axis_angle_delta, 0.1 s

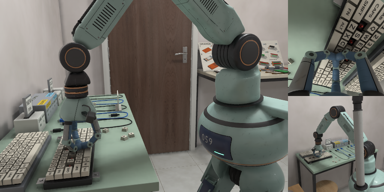R 499 -61 879, 2 0 -100, 90 -43 1, 0, tips 0 -6 130, 5 4 131, -6 3 131. Base. Camera 646 564 1173, -48 -85 -23, -87 49 -2

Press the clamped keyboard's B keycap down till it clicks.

position: -0.1 0.1 -1.8; rotation: 0.15 0.99 0.05 0.6; gripper: 2.3; thumb: 0.0 1.9 -1.6; index: -2.5 -1.5 -2.7; middle: 2.6 -1.5 -2.7
